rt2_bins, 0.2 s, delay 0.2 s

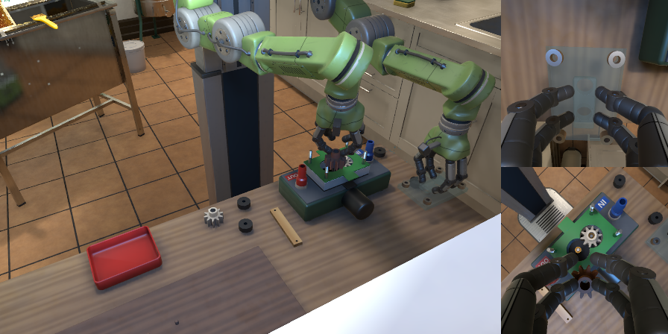R 523 -33 1045, -27 26 -93, 70 71 -1, 13, tips 18 -15 147, 18 15 146, -18 16 147, -18 -15 147. L 636 184 929, 0 -1 -100, -100 -1 0, 23, tips 18 19 146, 18 -20 146, -18 -20 146, -18 19 146. Base. Camera 1087 -517 1548, -71 34 -61, 45 89 -3

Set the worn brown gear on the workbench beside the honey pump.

0 133 124 128 128 128 157 228 128 128 128 128 128 128 128 127 128 128 128 128 128 128 128 128 128 128 237 128 128 128 128 128 128 128 128 128 128 128 128 128 128 128
